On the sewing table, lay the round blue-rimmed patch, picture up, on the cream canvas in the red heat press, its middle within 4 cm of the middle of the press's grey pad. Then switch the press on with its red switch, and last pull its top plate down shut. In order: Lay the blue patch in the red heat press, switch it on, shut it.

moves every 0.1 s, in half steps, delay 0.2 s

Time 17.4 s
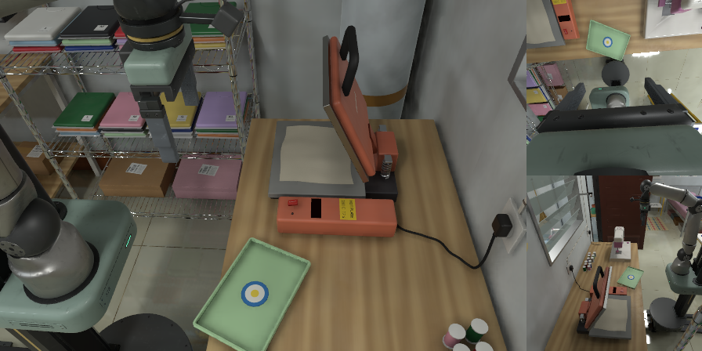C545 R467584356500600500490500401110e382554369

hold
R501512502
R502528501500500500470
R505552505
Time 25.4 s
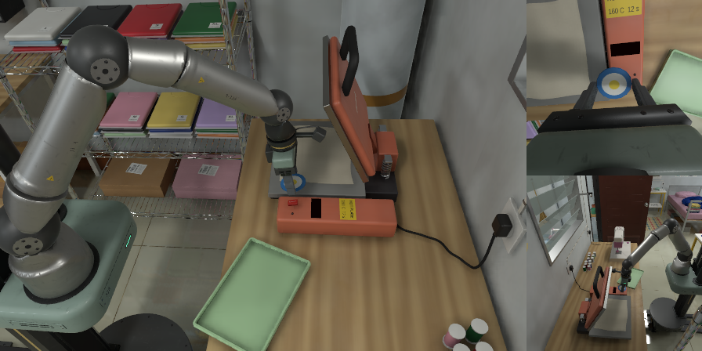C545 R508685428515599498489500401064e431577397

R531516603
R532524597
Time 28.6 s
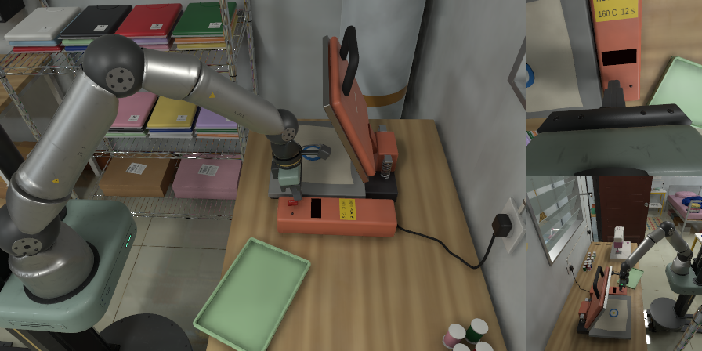C545 R510695421515599498489500401000e435580395

R500500500
R502506499
R503510497
R503510497
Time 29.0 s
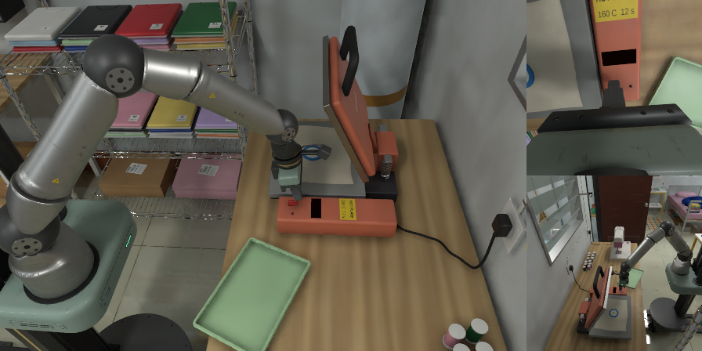C545 R510695421515599498489500401000e435580395

R501510498
R500512500
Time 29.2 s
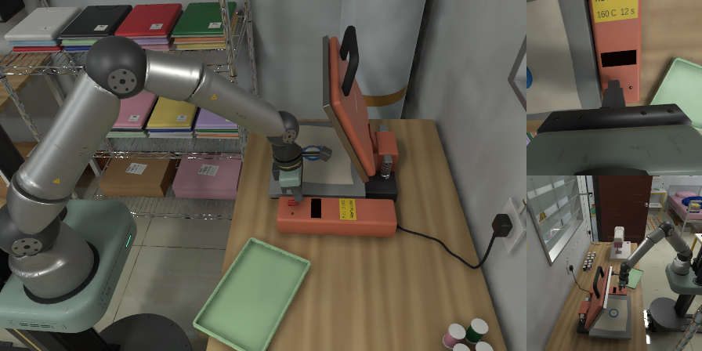C545 R510696420515599498489500401000e436581396

R500512500
R498512501
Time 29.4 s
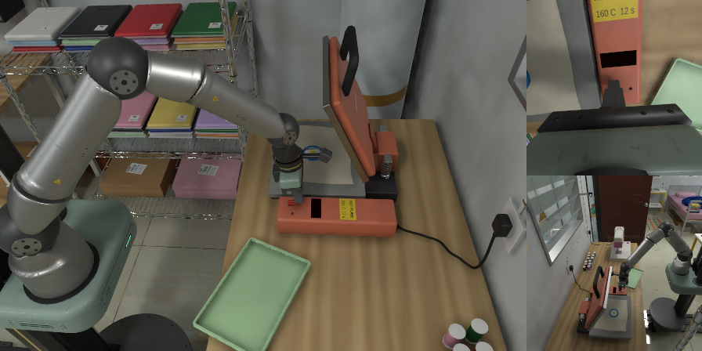C545 R510697420515599498489500401000e436581396

R498514501
R500500500
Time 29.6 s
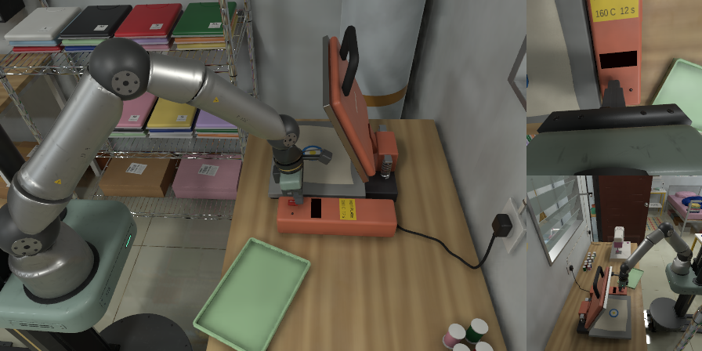C545 R511698420516599498489500401000e437582396

R498500501
hold
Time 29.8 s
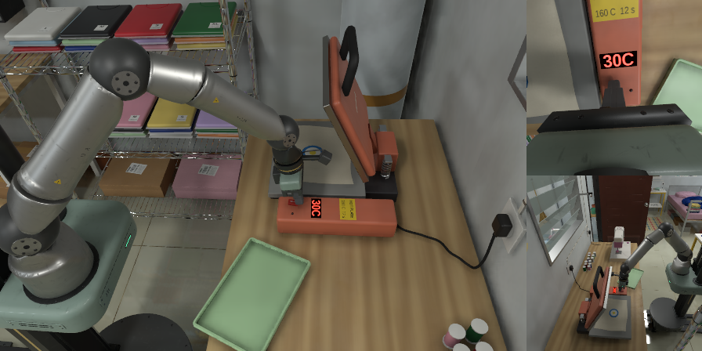C545 R511698420516599498489500401000e437582396

hold
hold
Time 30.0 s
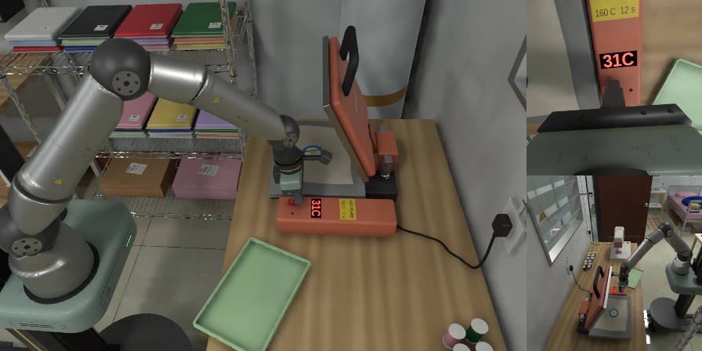C545 R511698420516599498489500401000e437582396

hold
R498486501
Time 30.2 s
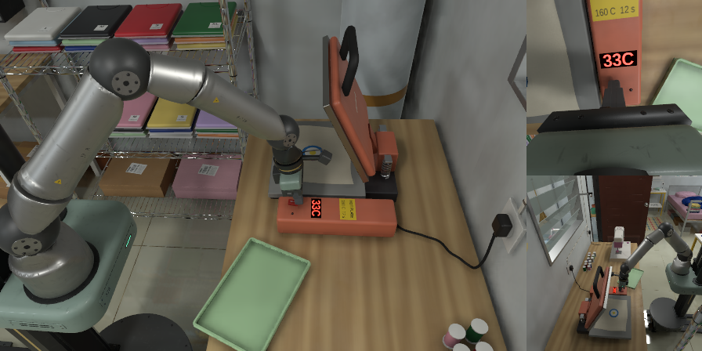C545 R511698420516599498489500401000e437582396

R498472501
R500476500
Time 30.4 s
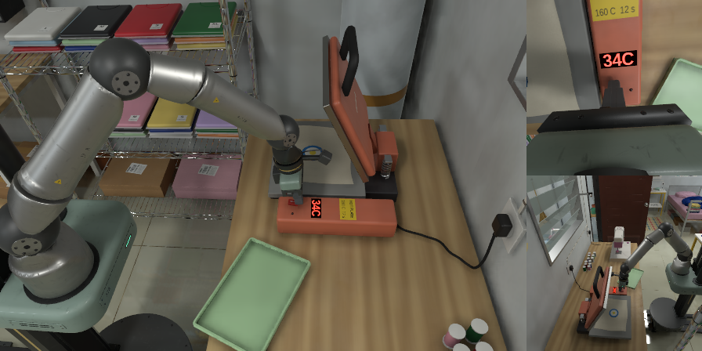C545 R510698420515599498489500401000e437582396

hold
hold
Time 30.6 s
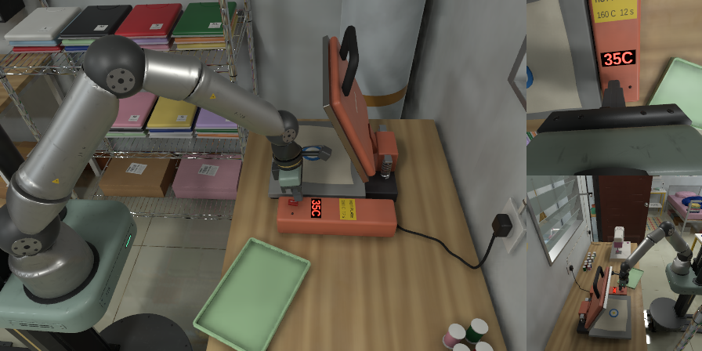C545 R510694420516599498489500401000e436580395

hold
hold
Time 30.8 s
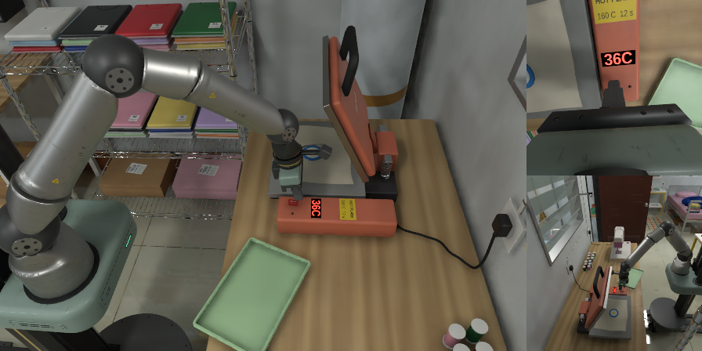C545 R510694420515599498489500401000e435580395

R494484502498496499500
R489466505497492497500
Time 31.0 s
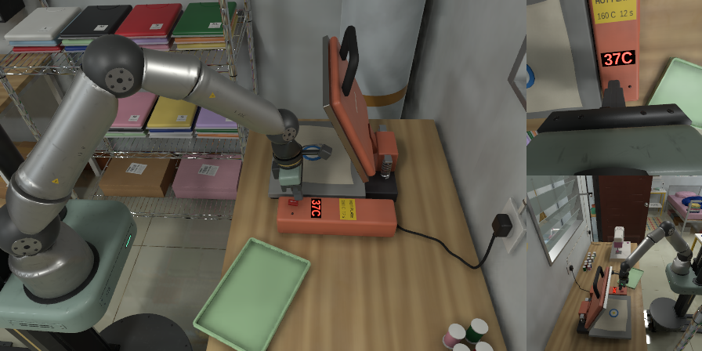C545 R510694420515599498489500401000e435580395

R484444509492482494500
R482432511487474491500
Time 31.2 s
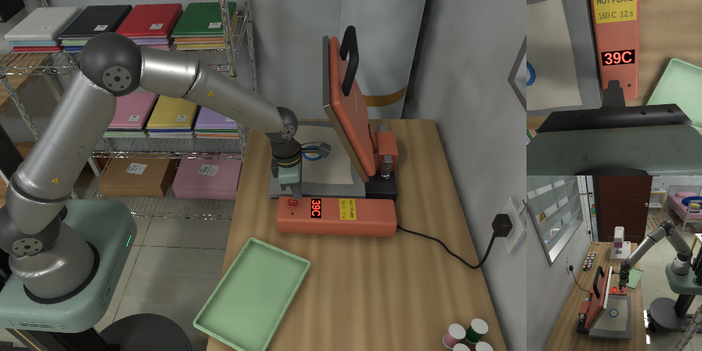C545 R510692421516599498491499400000e434579395

R484424517487470489500
R489422520484468488540
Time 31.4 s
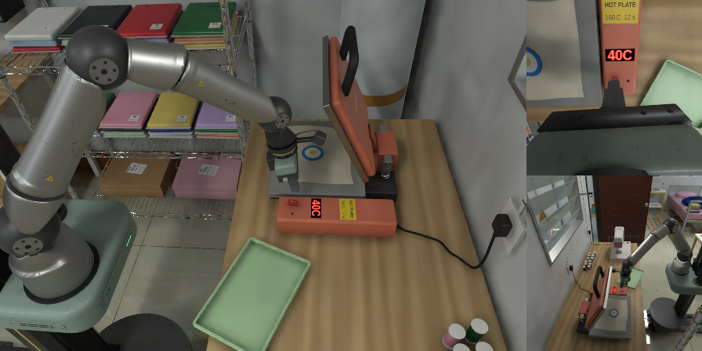C545 R508685422519598496499496400000e430576395

R491424521484468488540
R494424524485468490540
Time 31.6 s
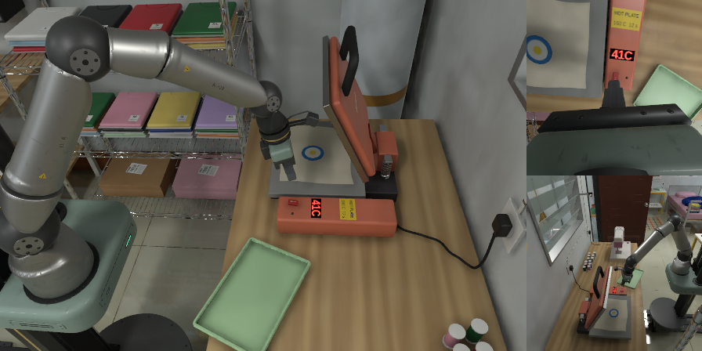C545 R506676424524597493511490401000e424572395

R499422525485468490516
R502422529484468488500
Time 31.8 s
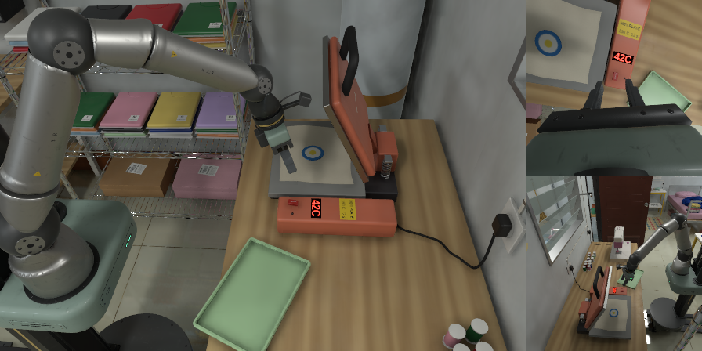C545 R505668426530595491523483404052e419568395

R503422532484468488500
R507424533484468488500
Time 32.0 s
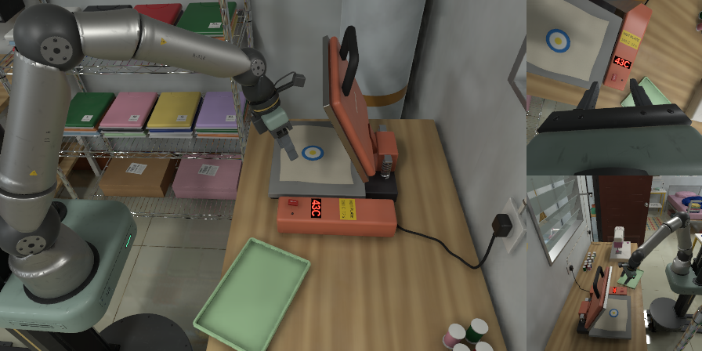C545 R505659429535593489534477409056e415566394

R512426534486468487500
R514426535487468489500
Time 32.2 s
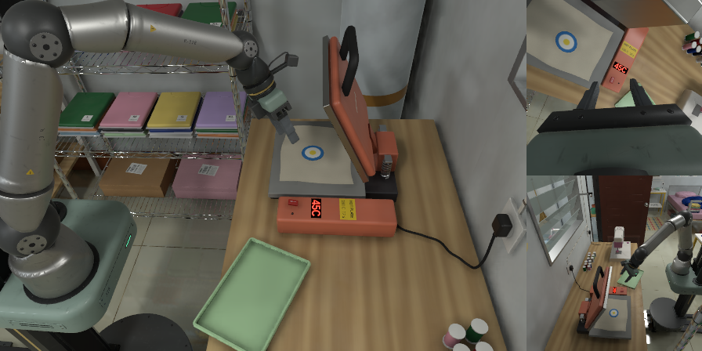C545 R506650433541591488543469415056e412564394

R517428539485468490500
R520430540484468488500
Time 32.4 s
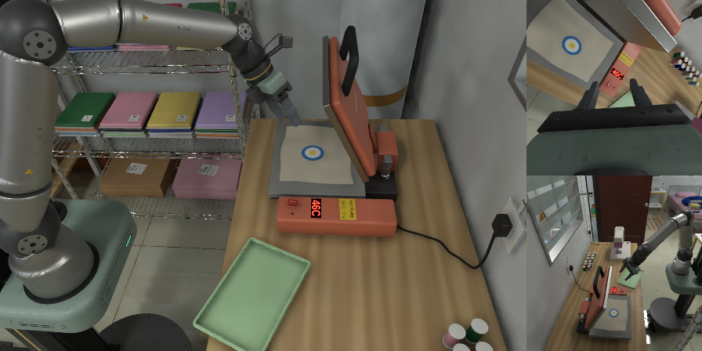C545 R507642436546588489552463423056e409563394

R522430542486468487500
R526432540486468487500
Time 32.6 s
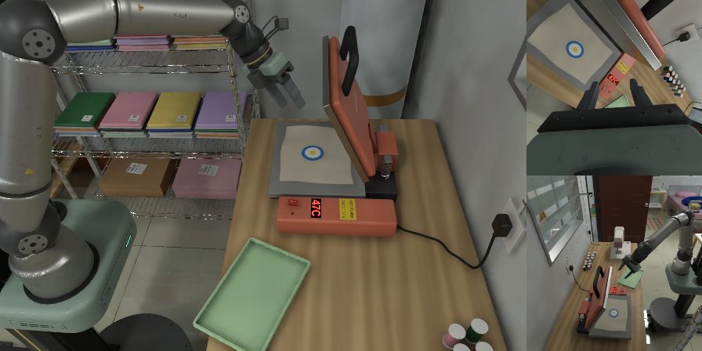C545 R509636440550586490558458430056e409563394

R533436543484468488500
R538438545484468488500
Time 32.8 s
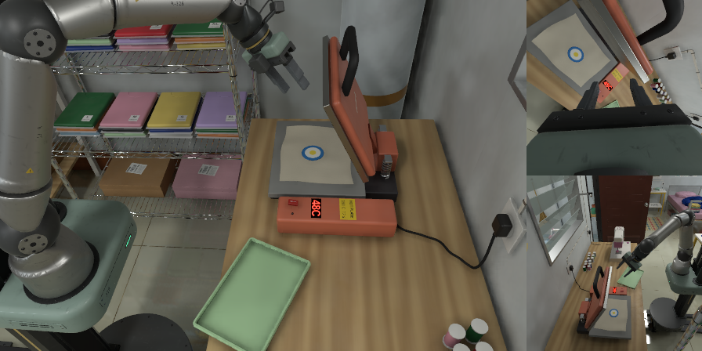C545 R512626445556582492565450443056e408563395

R546444545486468487500
R552452544486468487500
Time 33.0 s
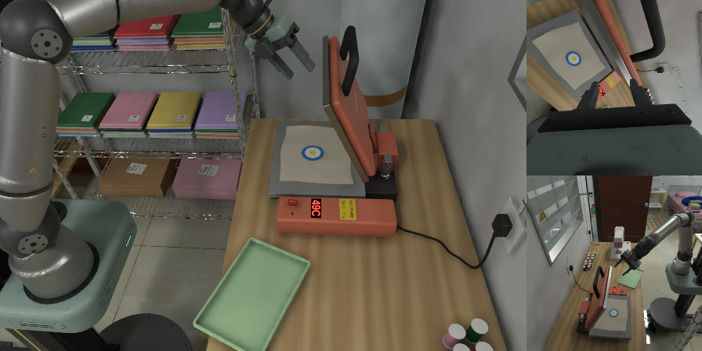C545 R515619450561579494569444455056e410564396

R562464543486468487500
R570478541486468487500
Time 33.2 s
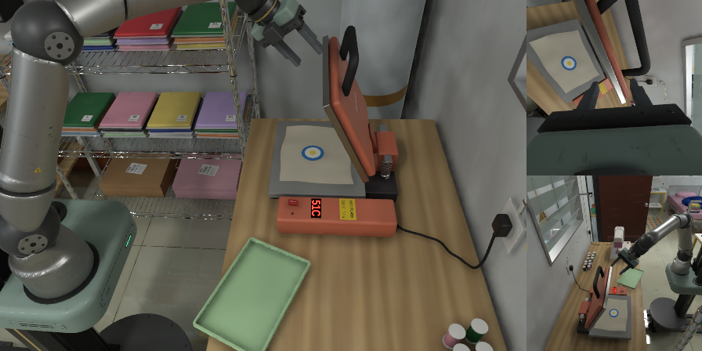C545 R521613455565576498571438467056e413566398

R577500536488472489500
R579516530492478492500
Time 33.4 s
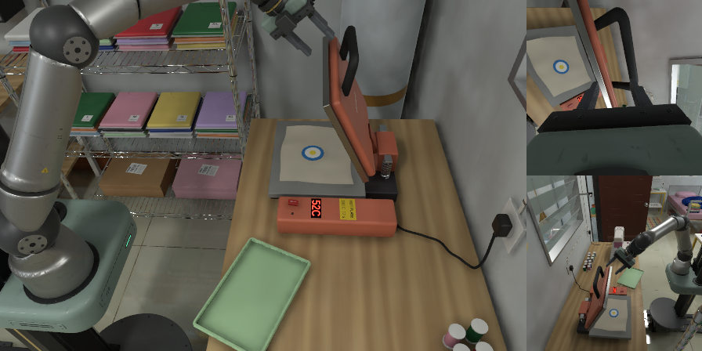C545 R528609460568573501572434479056e417569400

R571530522495488495500
R560536512
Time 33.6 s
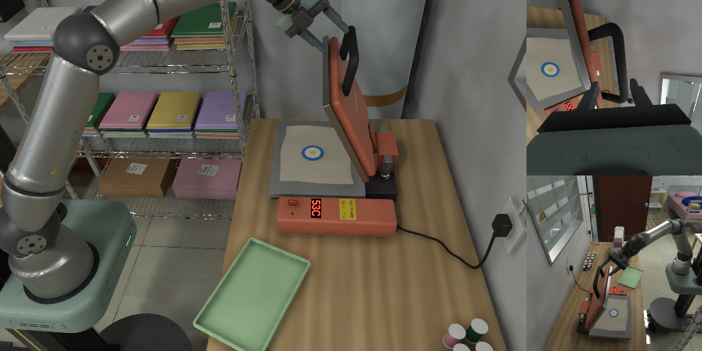C545 R536610464570571505571431489056e423574403

R541530507
R526522503
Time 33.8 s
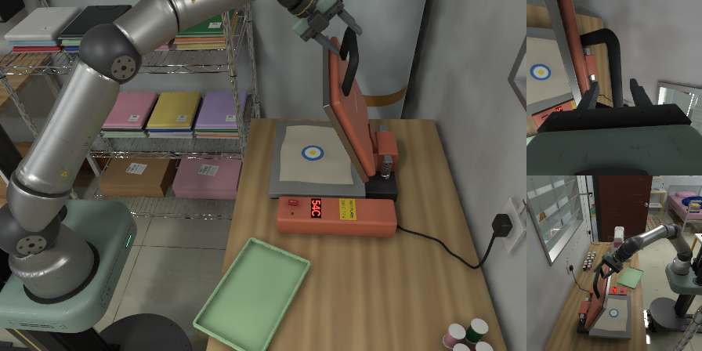C545 R544614466571571506571430493056e430580406

hold
R502502499
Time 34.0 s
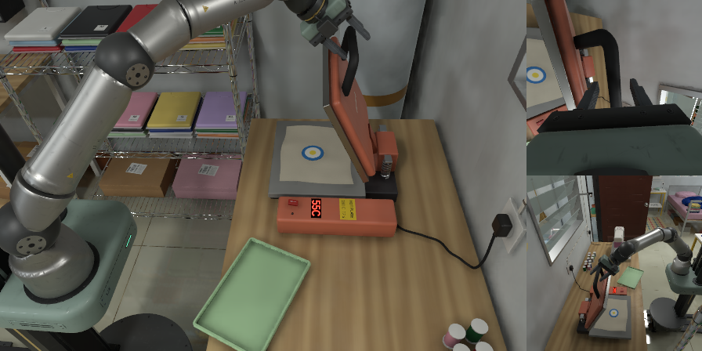C545 R548617466571570506571430493056e434585408

hold
hold
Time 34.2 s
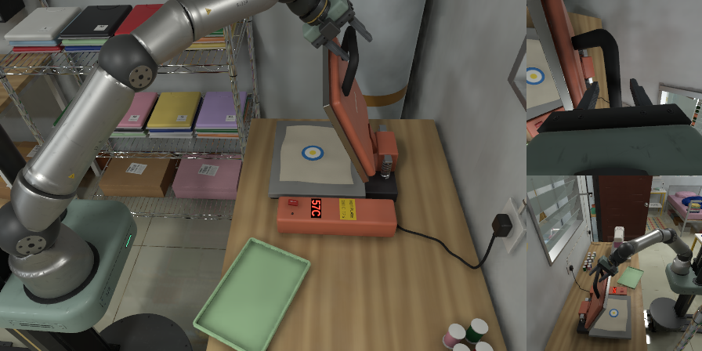C545 R549618466571570506571430493056e435586408

hold
R500500500500500500462
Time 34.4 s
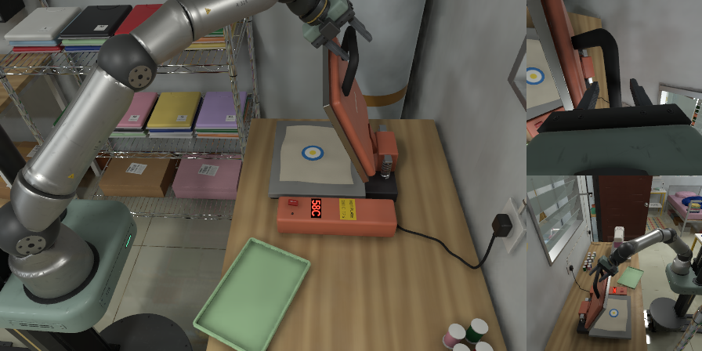C545 R549618466571570506570429493056e435586408

hold
hold
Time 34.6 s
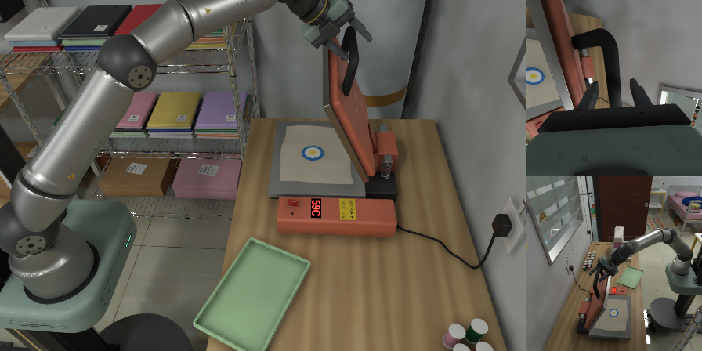C545 R549618466571570506570429493056e435586408

hold
R496502501
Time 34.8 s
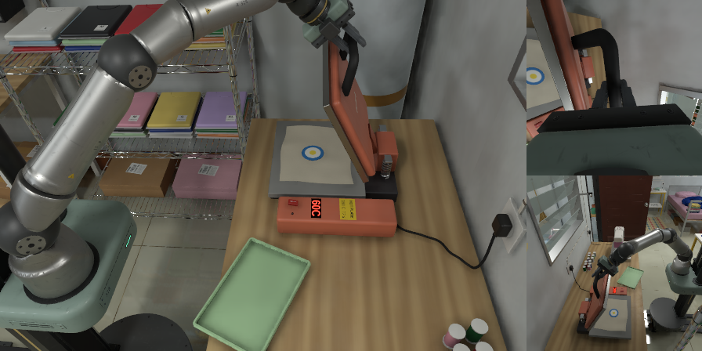C545 R549618466571570506570429493022e435586408

R484506502
R466512503
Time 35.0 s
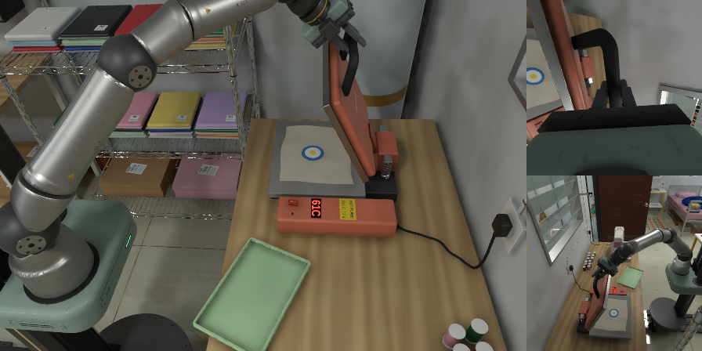C545 R549618466571570506570429493022e435586408

R441522506499502504500
R421534508498502507500
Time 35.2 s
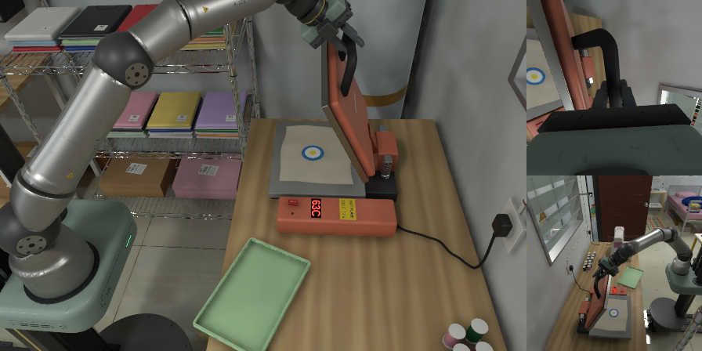C545 R547618466571570506570429492022e434585408

R409546509495502505506
R407556510495504505500
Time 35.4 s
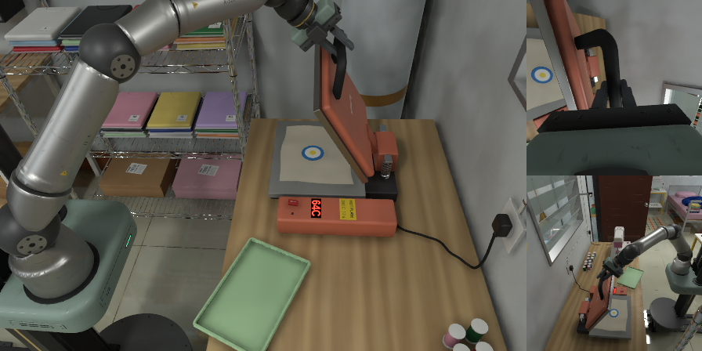C545 R540620467571570505571430492022e430580407

R409564509496504507500
R413570508496502509500
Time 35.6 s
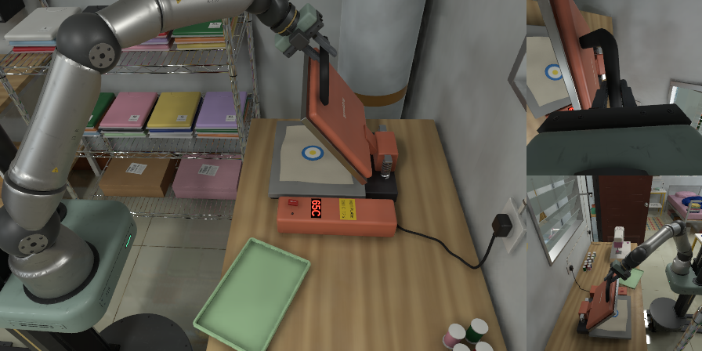C545 R530625468570571504571430492022e423575406

R419574508496502507500
R425578507496504507500
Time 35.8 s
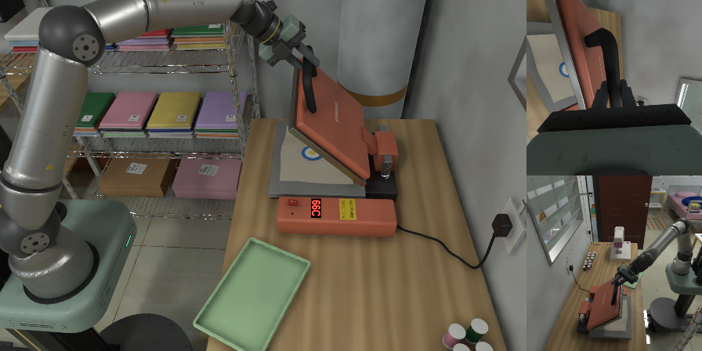C545 R520632469569572502572431492022e417572406

R429584507496504507500
R435588506496502507500
